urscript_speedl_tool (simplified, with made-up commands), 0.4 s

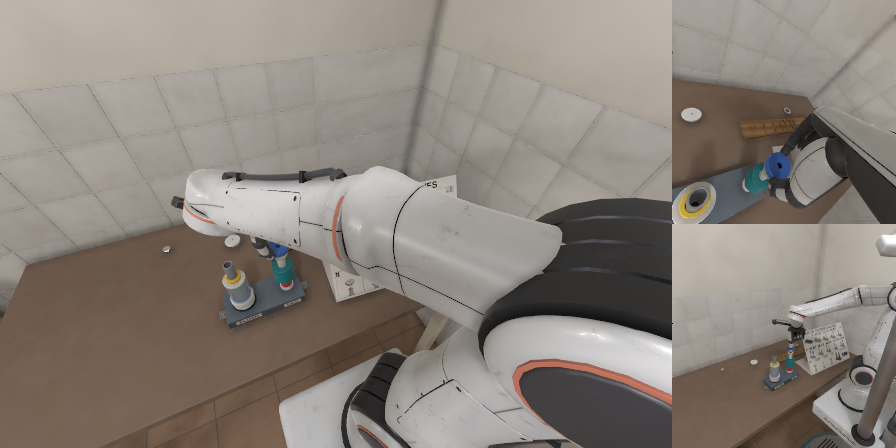R -143 516 435, -1 100 1, 38 -1 92, 26, tips 22 34 176, 22 98 178, 9 64 89, -14 61 79, -31 59 72. Base. Camera 737, 0 71 70, 100 0 0

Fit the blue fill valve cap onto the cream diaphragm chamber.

speedl(in_tool([0.001, -0.002, 0.001, -0.02, 0.00, 2.08]), a=5)
rq_move(235)
set_thumb([0.003, 0.004, 0.000])
set_index([0.000, 0.000, 0.000])
set_middle([0.000, 0.000, 0.000])
set_ring([0.000, 0.000, 0.000])
set_little([0.000, 0.000, 0.000])
set_base([0.000, 0.000, 0.000])
